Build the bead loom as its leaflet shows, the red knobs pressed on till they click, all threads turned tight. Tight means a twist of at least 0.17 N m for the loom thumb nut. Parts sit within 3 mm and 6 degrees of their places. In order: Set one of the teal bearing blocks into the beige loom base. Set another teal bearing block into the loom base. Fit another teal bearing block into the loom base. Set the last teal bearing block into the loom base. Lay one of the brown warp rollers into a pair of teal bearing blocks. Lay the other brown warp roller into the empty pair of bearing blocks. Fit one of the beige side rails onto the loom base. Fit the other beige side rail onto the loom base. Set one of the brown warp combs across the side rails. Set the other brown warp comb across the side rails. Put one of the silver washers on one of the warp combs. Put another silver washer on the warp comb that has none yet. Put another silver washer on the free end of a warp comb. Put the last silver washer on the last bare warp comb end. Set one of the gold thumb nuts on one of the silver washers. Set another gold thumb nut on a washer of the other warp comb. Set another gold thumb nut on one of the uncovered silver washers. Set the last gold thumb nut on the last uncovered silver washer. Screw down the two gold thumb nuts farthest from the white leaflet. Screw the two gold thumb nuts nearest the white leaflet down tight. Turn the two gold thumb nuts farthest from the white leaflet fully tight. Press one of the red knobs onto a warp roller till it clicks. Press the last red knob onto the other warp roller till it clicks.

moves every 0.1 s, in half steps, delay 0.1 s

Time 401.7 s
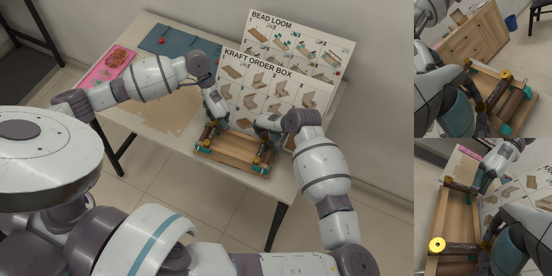C558 R539795431502600499436502577007t524540633i526579634m509554581e572739303 L494796450501600501436499577007t524460632i526420635m509446580e375750437

R502500499503516501500i500501500m500500502 L500498500499516503500t500501500m500500502
R502500499502464499500t500499500 L499498503498464501500
R501500502500428500500 L495500503500428500500i500499500
R499500503500412500500 L493500504500414500500
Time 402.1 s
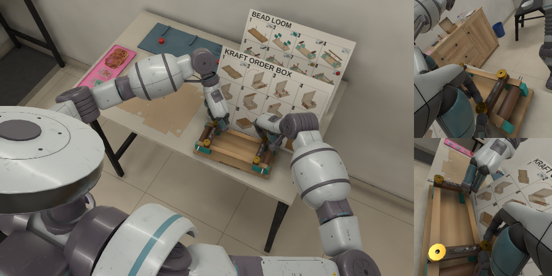C558 R539795431502600500441501581009t524538633i526582635m509554583e572739300 L494796450499600501441499581009t524462633i526419635m509446582e379748438

R496500502500408500500 L495500503500408500500
R498500501498406501500 L496502502499406498500
R499498503498406501500i500499499 L498500501501404497500i500501499
R497498504497406499500t501501500i500499500m500500509 L497500499501404497500t500501500m499500510
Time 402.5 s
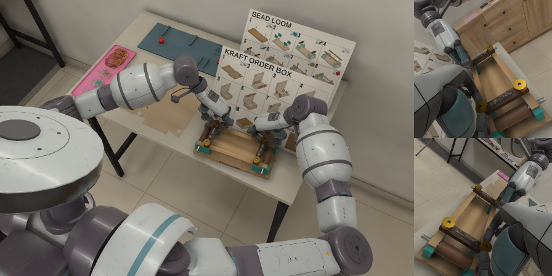C558 R538795431501600502404501529010t524538633i526582635m509554583e570739314 L493796450498600500405498530010t524462632i526417635m509446582e364754434

R496500502497404499500t501504499i501496499m500500507e476478601 L497500499501404497500t500498500i500503499m500500509
R496500500497420499500t501507498i501493498m500501501 L499500498501420497500t501495498i501506498m500500503
R500498500497478499500t501508497m500500496 L502498499501476497500t501493498i501508498m500500496
R503498501496538497500t500508497m500500496 L502498499504538498500i501506498
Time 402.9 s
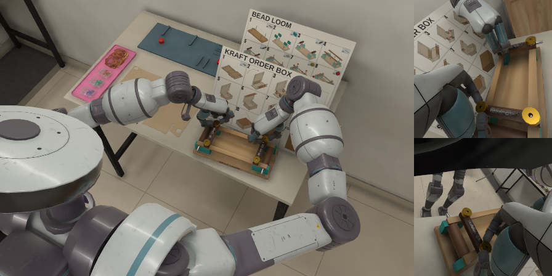C558 R538795431500600502403500475008t525539633i527579634m509554589e566736332 L493796450499600499403499476008t524461632i526419634m509446590e357761426

R504500500499576498500i501495498m500500496 L503496501502576499500t501494498i501506498m500500496
R504500498500590500500i501494498m500500496 L504498500502590499500t501493498m500500496
R504500498500596500500m500500496e525506401 L504498500499596498500i501507498m500500496
R504500498500598500500m500500496 L504498498499598498500m500500496
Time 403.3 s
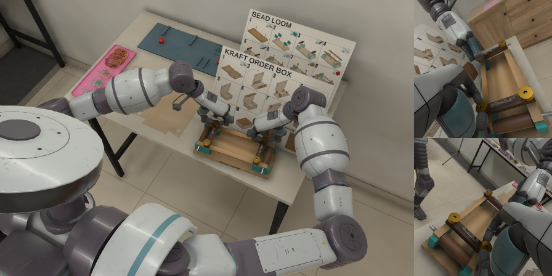C558 R538795431502600500401502516006t524540632i527580634m509554583e568739321 L493796450499600501401499516006t524460633i526420635m509446584e359755432

R504500498503596501500 L504496498498596501500
R504500498504594500500t501505498i501494498m500501498 L503498496499592503500t500496498i501506498m500499497
R504498498504582500500t500503499i500497499m500501500e503512433 L504498498501582502500t500498499i500503499m500499500
R504500498503566501500t499500500i500499500m500500501 L503498496500566500500t501500500i500501500m500500502
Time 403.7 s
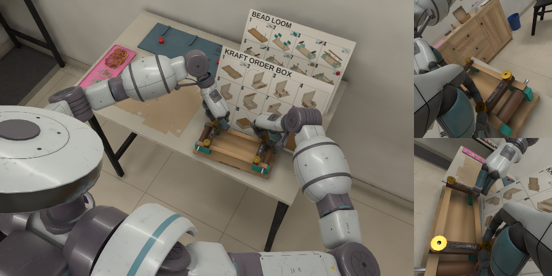C558 R538795431502600499439502579007t525540633i527580635m509555579e572739304 L494796450500600501439499579007t524460633i526420635m509445580e374748438

R502500499503526501500t500499500i500500499 L500498500500526500500t501500500i500499500m500501502
R500500500502474499500i500501500 L498500501499472503500t500500499
R500500500500434500500t500499500 L497500504499432503500t500500499i500499499
R498500501500414500500 L495500503500416500500t500501500i500499500
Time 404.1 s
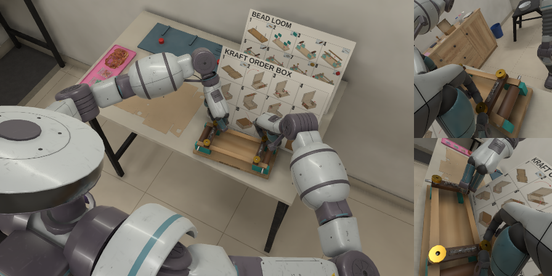C558 R539795431502600500444501583009t524539633i526582635m509555580e572740299 L494796450499600501443499582009t524461633i526419636m509446582e379746439

R499500503500408500500 L495500503501410497500i500499500
R499500503500406500500 L496502502501406497500
R496500502498406501500i500499499 L497500499499406498500e436546459
R496500500497406499500i500499500m499500512 L497500499499404498500i500501500m500500511e455562445
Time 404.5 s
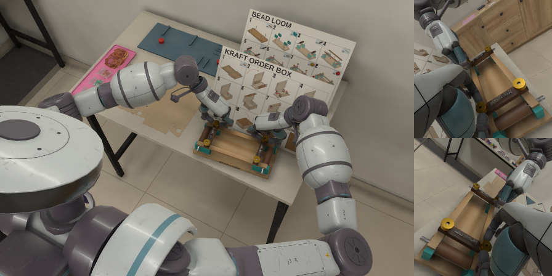C558 R539795431501600502406501533010t524539633i526583635m509555580e570740313 L493796450499600501406499533010t524462633i526417635m509446582e364752435

R496500502497404499500t500502499i500497499m500500511 L497502499501404497500t500498499i500503499m500500510
R496498502497410499500t501506498i501495498m500500504 L500500500504410498500t501495498i501506498m500499504
R498498501497464499500t501508497i501493497m500500496 L500498500504464498500t500492497i501508497m500500496
R500498500496528497500e509500479 L502498499501528497500t501493497
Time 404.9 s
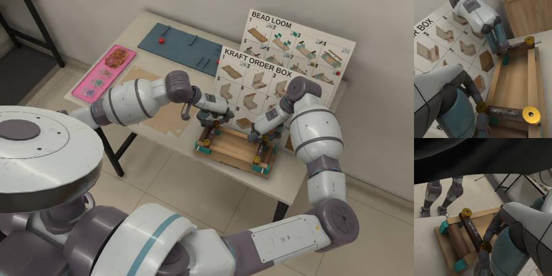C558 R538795431500600502404501472007t525539632i526579634m509554589e565737331 L493796450499600499404499472008t524461633i526421634m509446590e358763425

R504500498497572499500i500495499m500500496 L503496501502572499500m500500496
R504500498500588500500m500500496 L504496498502588499500t501493498m500500496
R504500498500594500500m500500496 L504496498500594500500m500500496
R504500498502598499500i501494498m500500496e523502402 L504498498500596500500m500500496
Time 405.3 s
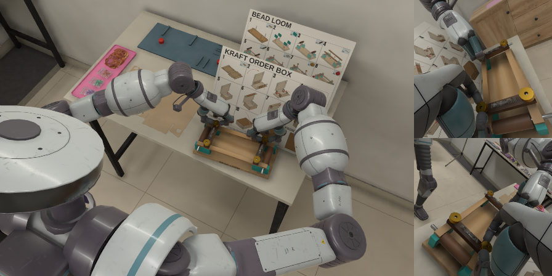C558 R538795431502600500402501521006t525541632i526580634m509554583e568739322 L493796450499600501402499521006t524460633i526420635m509446584e359757431

R504500498502598499500 L504496500499596498500t501495498i501505498e578470527
R505500497503592501500t500506498m500501498 L504496498498592501500t501496498m500499497
R504500498503582501500t500504499i501496499 L503498496498584501500t501498499i501503499m500499499
R504498498503568501500t500501500i500499500m500500501 L502496499501568502500t500499500i500501500m500500501
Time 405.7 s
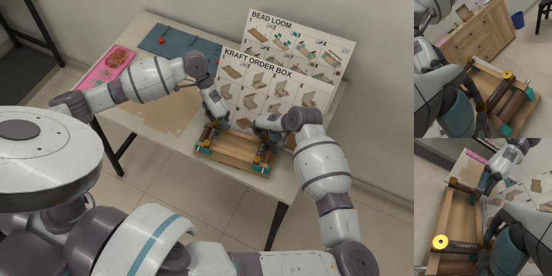C558 R538795431502600499430502572006t525541632i526580634m509554580e572739305 L494796450500600501431500572006t524459633i526420635m509446580e373751436

R504500500503552501500t500499500i499500500 L501498497501550502500t499500500i500500499m500501502
R504500500502528499500 L499498498501526502500t500501500i500500499
R504500500502510499500t500499499i500500499 L500500500i500500499
Lt500501500i500499500
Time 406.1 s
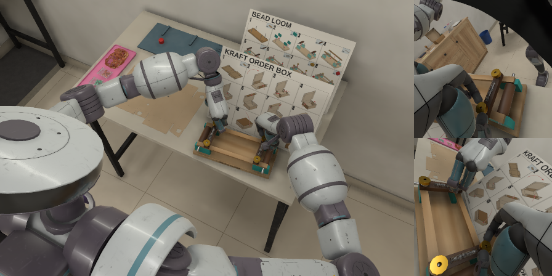C558 R538795431501600499462501592008t525540633i526582635m509554581e572740298 L494796450500600501462499592008t524461633i526418635m509446581e384746439

Lt500501500
Rt500499500 L500500500500500500500
R499502503 L496502497500502500500
R497502504500492500500e505492509 L494502497500492500500
R497502504500464500500e509480522 L494502501500464500500
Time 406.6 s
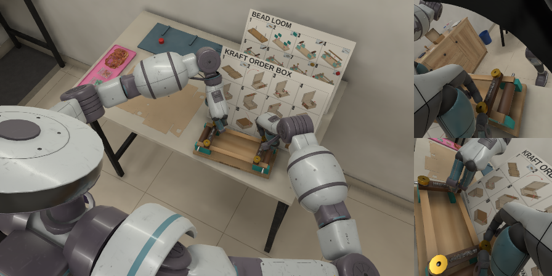C558 R539795431501600500462501592010t525539632i526582634m509554581e572740298 L494796450500600501462499593009t524462633i526417635m509446581e384746439

R501498502500438500500t500501500 L495500503500436500500i500501500
R499498503500420500500 L494500506500420500500i500502500
R496500502500412500500i500499500 L495500503499412498500
R496500502498408501500 L495500503499408498500
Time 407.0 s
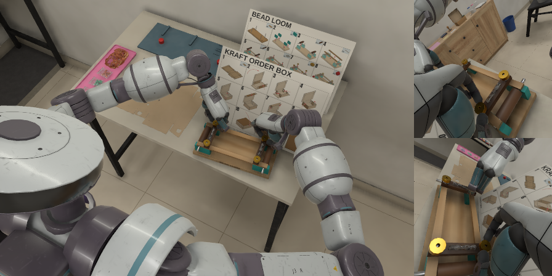C558 R539795431502600500431501573009t525539632i526582634m509554581e573737304 L493796450499600501431498572010t524462633i526418635m509446581e373751437

R497498504498406501500 L495500503499406498500
R497498504498406501500t499498501i500501501m500499503 L496502502501406497500t500502500m500500503
R495500503497404499500t499501500i500498500m500500511e475484602 L496502502501406497500t500501500m500499511
R494500501497404499500t500504499i501495499m500500507 L496502500501406497500t501498499i501504499m500499509
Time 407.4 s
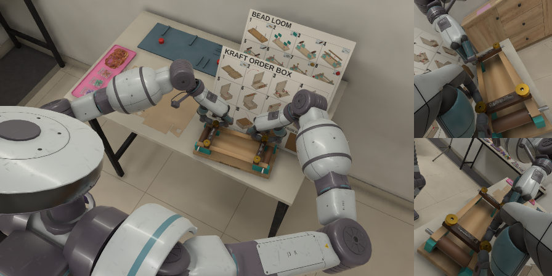C558 R538795432501600502401501516009t525538632i526582635m509554582e569737321 L492796450498600500401498516010t524462633i526418635m509446582e360757431

R495496503497428499500t500507497i501493497m500501499 L498500501501430497500t501494498i501507498m500499501
R496498502497490499500m500500496 L498500501502490499500t501492497i501508497m500500496
R500498500496548497500t500507497i501494498m500500496 L500498500502546499500t501494498
R504500498497582499500m500500496e525510423 L502496499502580499500i501507497m500500496
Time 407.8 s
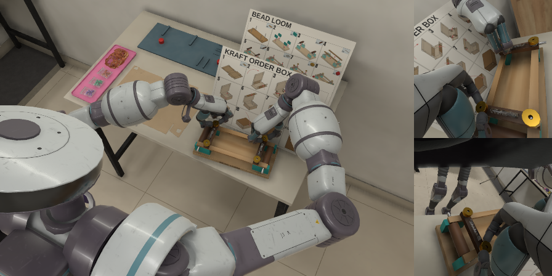C558 R537795432500600502404501473007t525539632i526579634m509554585e565735334 L492796450499600499403499474007t524460632i526420635m509445588e356762425

R504498498500592500500t501507498 L502498499502592499500m500500496
R504498498502596499500m500500496 L502498499500596500500t500494498m500500496
R503500496503598501500m500501497 L502498499500598500500t500496498m500500496
R504500498503596501500 L504498498498596501500i501506498
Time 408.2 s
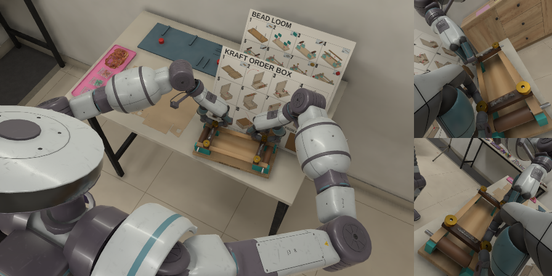C558 R538795432502600500403502525007t524540632i526580634m509554582e570737317 L492796450500600501403499525006t524459632i526420635m509446583e361754434

R504500498503592501500t501505498i501495498m500501499 L503498496498594501500t501497499i501505498m500499498
R504498498503580501500t500502499i500497499 L501498497498580501500t500499500i500503499m500499500
R502498499504562500500t499500500i500499500m500499501 L501498497500562500500t500499500i500501500m500500502
R502498499503518501500t500499500i499500500 L498498501501516502500t500500499i500500499
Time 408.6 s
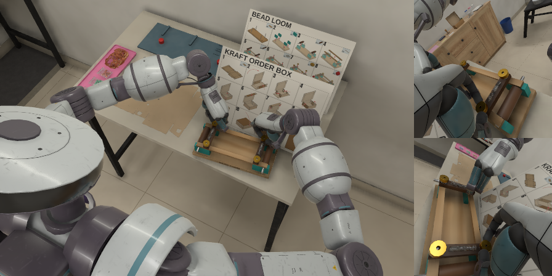C558 R538795431502600499444502583007t525541632i526581635m509556579e573737302 L493796449501600501444499583007t524460633i526419635m509445580e377748439

R500500500503464501500t500499500i500501500e504490516 L497498504499464503500t500501499i500500499
R501500502500428500500t500499500 L495502503498426501500i500499499
R499500503500414500500 L496500505500412500500t500501500
R496500502498410501500 L495500503500408500500
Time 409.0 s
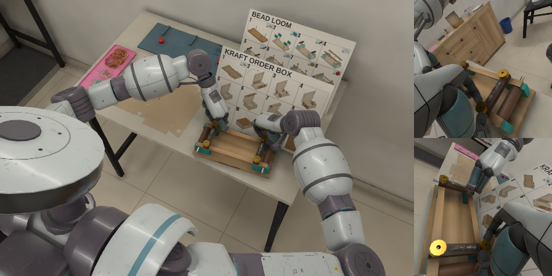C558 R539795432502600500433501575009t524539633i526583635m509554580e574736304 L493796450499600501434499575009t523461632i526418635m509445582e373749438

R498500501498408501500 L496498502499408498500
R498500501498408501500i500498499 L497500499501408497500i500501500
R496500502497408499500i500499499m500500513e475488599 L497500499501406497500t501501501m500501511
R495498503497406499500t500502499i500497499m500500511 L499500498501406497500t501499500i500503499m500501509
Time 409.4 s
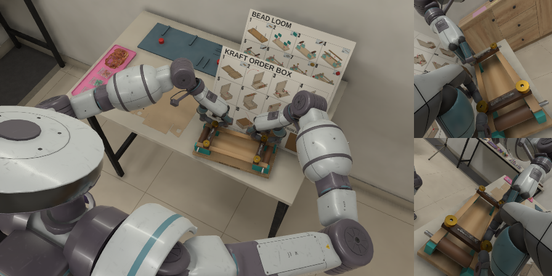C558 R538795432501600502402501520010t524539633i526583635m509554580e570737320 L492796450498600500402498520010t523461632i526417635m509445582e359754433

R496498502497416499500t501505498i501495498m500501504 L499500498501416497500t501495499i501505498m500500503
R498500501497470499500t501507498i501493498m500500496 L501500497503470496500t500501501i500501501m500499503
R500500500497532499500t500507498e511500474 L504498498503532496500i500499501
R504500498499574498500m500500496 L504496500502572499500t501499500i500502500m500500501
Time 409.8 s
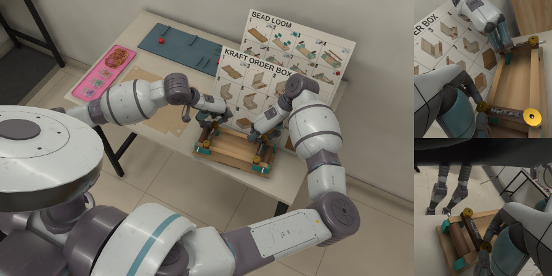C558 R537795432500600502404501471007t526540632i526580634m509555588e566735334 L491796450499600499404499472007t524461632i526420634m509446590e356761427

R504500500499588498500m500500496 L504498500500586500500t501495498i501506498m500500496
R504502500500594500500t500507497i501494498m500500496 L504498500500592500500t501492497i501508497
R504502500501596502500m500500496 L504498500499596498500m500500496
R504500498503596501500e522496405 L504498500497596499500i501508497m500500496
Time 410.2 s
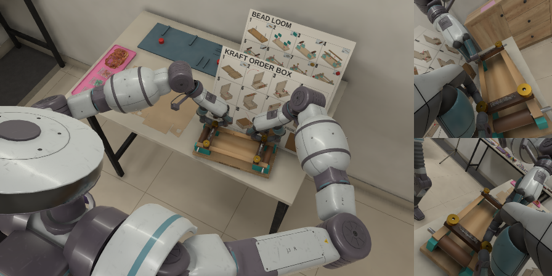C558 R538795432502600500404502527006t525541632i526580634m509554583e570736319 L492796450499600502404499527007t525460632i526420635m509446589e359752434

R504500498502594499500t500506498i501493498m500501498 L504498498498592501500m500500496
R504500500503586501500t500503499i500496499e508506430 L504498498499584503500t500497499i501505498m500500499
R504500500503570501500t500500499i500499500m500500501 L501498497501570502500t500500499i500501500m500500502
R504500500503538501500t500499500i500500499e503500471 Lt500501500i500500499m500500503
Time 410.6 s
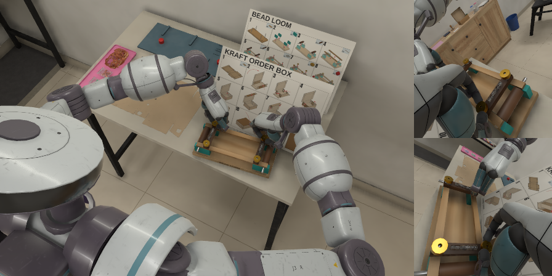C558 R538795431502600499434502575006t525542632i526580634m509555580e574736303 L493796450500600501434499575006t524459633i526420635m509446585e375746439

R504498500502486499500t500499500i500501500 L499498503500484500500i500499500
R504500500502442499500 L497500504498440501500t500501500
R501502502500418500500 L495504503498418501500
R499500503500410500500 L495502503500410500500
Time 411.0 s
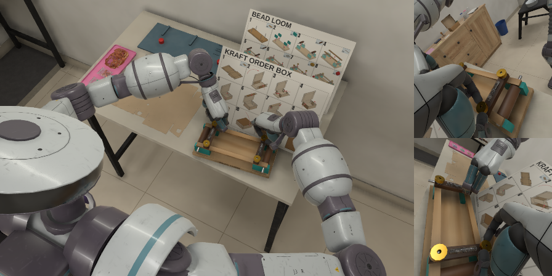C558 R538795431502600500438501578008t525540632i526583635m509555581e574736303 L493796450500600501438499578009t524461633i526418635m509446588e374746439

R499500503500406500500e485496587 L496500502499406498500
R498500501498406501500i501498499 L497500499501404497500e435550458
R497498504497406499500 L497500499501404497500i500501499e452564444
R494502501497404499500i500498499 L497502499501404497500
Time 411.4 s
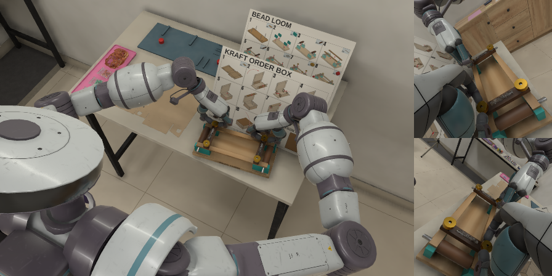C558 R538795432501600502406501533008t525540632i526583635m509555581e571735318 L492796450498600500406498534009t524461633i526418636m509446588e360753434

R496498502497404499500e475474599 L498498501501406497500
R496500500497430499500 L500500500501430497500
Ri500499500 L502500499503466496500t501499499
Rt499501499
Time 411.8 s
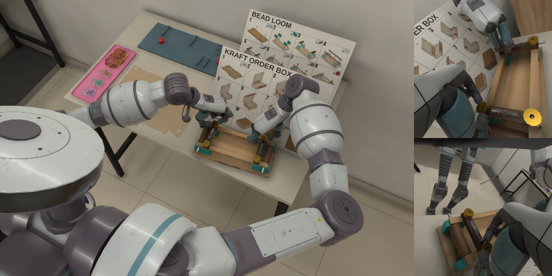C558 R537795432500600502406501466009t525539633i526581634m509555581e567732335 L491797450499600499406499466010t524462633i526419635m509446588e356764425

R498500501499498498500 Lt501498499
R498500501
Rt499502499 Lt501497499
Rt498499500i499501501m500499507 Lt501500500i500500501m500500505
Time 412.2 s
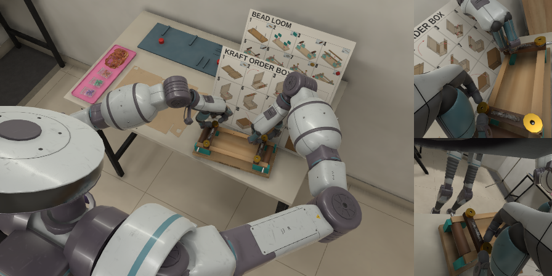C558 R537795432500600502407501462009t525538632i526580634m509555581e566732337 L492796450500600500407500462010t524463633i526419635m509446588e356765424

R498500501499502498500t499499501i500498502m500500512 L498500496t500501501i500503501
R496500505499504498500t500502500i500499500m500500509 L496500493500504500500t500499500i500501500
R498500505500520500500t501505498i501496498m500501501 L497500495501522502500t501496498i501503498m500500498
R500500504500544500500t501508497i501494497m500500496e513502464 L499500498501544502500t500492497i501507497m500501496
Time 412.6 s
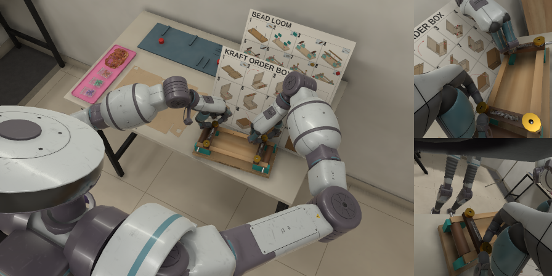C558 R537795432501600501407501464009t524537633i526580635m509554591e566732337 L491796449500600500407500463010t524463633i526420636m509446592e356765424

R503502501500568500500i501495498 L500498500500566500500t500493498
R504500498500584500500t500508498i501495499m500500496 L500498500498582501500i501508497m500500496
R504500495501592502500i501494498m500500496 L502498499498592501500t501494498m500500496
R505500497503596501500m500500496e529502401 L502498499498598501500m500500496e554466535
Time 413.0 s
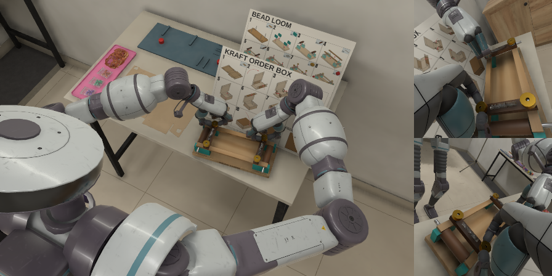C558 R537795433502600500400502505007t524539632i527579634m509554587e569733326 L491797449499600501400499505006t524460632i526420635m509446588e356757430

R505502497503596501500m500500496 L502498499497598499500m500500496
R504500498503592501500t501505498i500495498m500500496 L504498498497592499500t501496498i501507497m500500496
R503500496503586501500t501503499i500496499m500500498e511504426 L503498496500586500500t501497499i501505498m500500498
R502500499504572500500t500501500i500498500m500500501 L501498497501572502500t500499500i500502500m500500501
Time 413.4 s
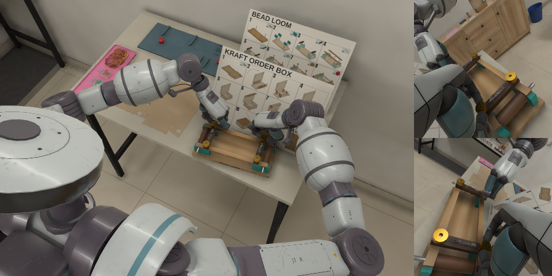C558 R538795432502600499425502566007t524540633i526579634m509554581e574733309 L492797449500600501425499566006t524460632i526420635m509446582e369750436

R502500499504550498500t499500500i501500500m500500503 L501498497501550502500t500499500i500499500m500500503
R502500499502502499500t499500500e505490497 L498498501499500503500t500500499
R501502502500454500500t500499500i500500499m500500501e502488526 L497500504498454501500t500500499i500499499m500500501
R501500502500440500500i499500500 L496500505498440501500t500500499
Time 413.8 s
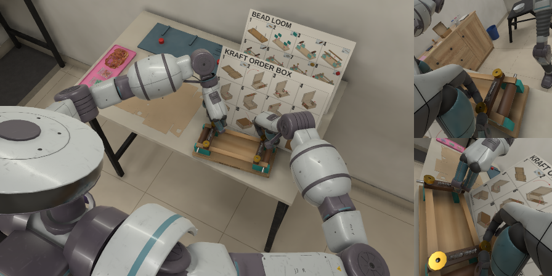C558 R538795432502600499450501586008t523539633i527581635m509554583e575733302 L492796449500600501450499586008t524461633i526419635m509446584e378747439

R498500501501452502500 L496498502500452500500
R500500500500466500500 L500498500502464499500
R500500500500470500500t500499499i501500499 L500500500501470497500
R500500500500470500500i501499499 L498500501499470498500
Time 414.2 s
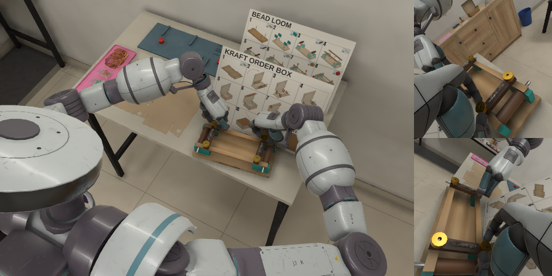C558 R538795433502600501423501564010t524538633i526582635m509554583e574733308 L492796449499600501423499564009t523461632i526417635m509446584e369750437

R500500500498470501500 L498500501499470498500
R500500500498470501500 L500500500500470500500i500501500
R501500502500468500500i500499499 L498502501500468500500
R500500500499452498500t500501500i500499499 L498502501500450500500
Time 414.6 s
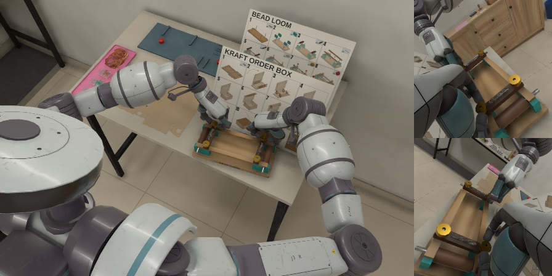C558 R538795433501600501412501547011t524537632i527582635m509554583e573733313 L491796449499600500412499547009t523461632i526418635m509446584e364752435

R498500501499428498500e483492575 L497502499500428500500
R496500502497412499500t500501501i499500500m500500510 L496500500502414499500t501502501m500499509
R495500503497408499500t501500500i500499500m500500509 L496500500502408499500t501499500i500503499m500499507
R494500501497414499500t501502499i500497499m500500504 L499502498501414497500t501495499i501506498m500499501
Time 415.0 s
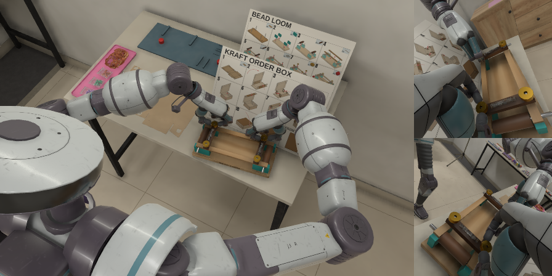C558 R538795433501600502400501503010t524538632i526582634m509554586e570733326 L491796449499600500400499503009t524462632i526418635m509446587e356756430

R498500501497466499500t501506498i501494498m500500496e490490537 L502500499501466497500t501493497i501507497m500500496
R503498501497528499500i501494499 L501500497502528499500m500500496
R505500497499572498500t500507498i501495499m500500496 L502498499503572501500t502493498i501506498m500500496
R505500497500590500500m500500496 L504498498502590499500m500500496
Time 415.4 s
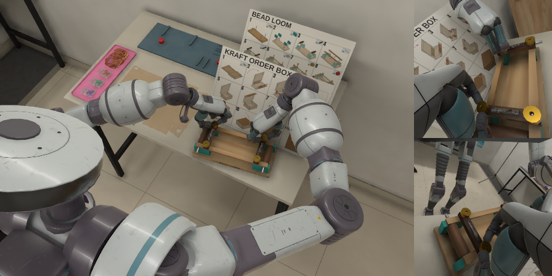C558 R537795433501600501403501477007t524539632i526579634m509554588e567731334 L491796450500600500403500477007t524460632i526421634m509446587e354760427

R505502497500596500500t501507498i501494498m500500496e528504404 L504498498500594500500m500500496
R505502497500596500500m500500496 L504498498498594501500i501507498m500500496
R505500497503594501500m500500496 L504498498498594501500t500495498i501507498m500500496
R504502498504592500500m500501497 L503500496500590500500t500496499i501506498m500499497
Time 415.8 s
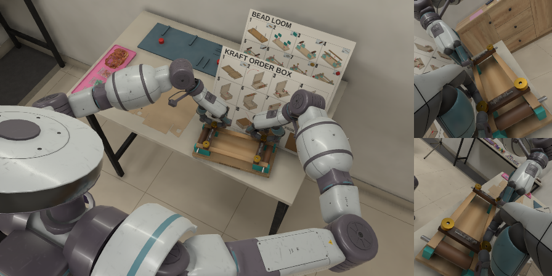C558 R538795433502600499408503540007t524540633i527580634m509554583e573732317 L491796449500600501408499540006t525459632i526420635m509445582e361751435

R504502498504586500500t500504498i500495498 L503498496500584500500t500498499i501505498m500499499
R504500498503572501500t500501500i500498500m500500501e505506445 L501498497501570502500t500499500i500502500m500500501
R502500499503546501500t500499500i500501500m500499502 L500500500501546502500t501500500i500500499m500501502
R500500500503496501500e505490497 L498500501499496503500t501500500i500499500
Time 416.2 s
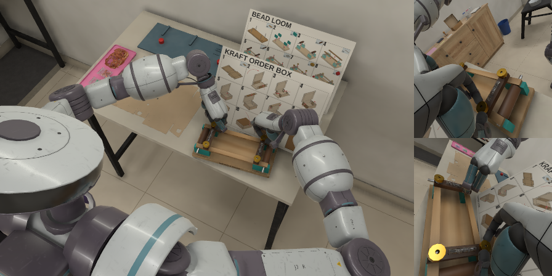C558 R538795432502600499446502584007t524540632i526580634m509555580e575733303 L492796449501600501446499584007t524460633i526420635m509445579e376746439

R500500500503452501500t500499500i500501500 L496500502499450503500t501501499
R499498503500424500500 L493500504500422500500i500499500
R496500502500412500500 L495500503499412498500t500501499
R498500501500408500500i500498499 L496500502499408498500t500501500i500500499
